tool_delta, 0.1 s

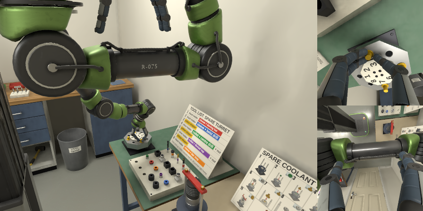R -52 23 497, 0 100 0, 90 0 44, 126, tips 0 -75 146, 12 74 147, -12 74 147. L -117 752 1203, 9 100 0, -99 9 6, 13, tips 0 15 145, 12 -14 146, -12 -14 146. Base. Camera 1639, 0 39 92, 100 0 0

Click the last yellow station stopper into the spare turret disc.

R499500500500500500500 L500500500500500500505t500502501i500497500m500498500 B500500500
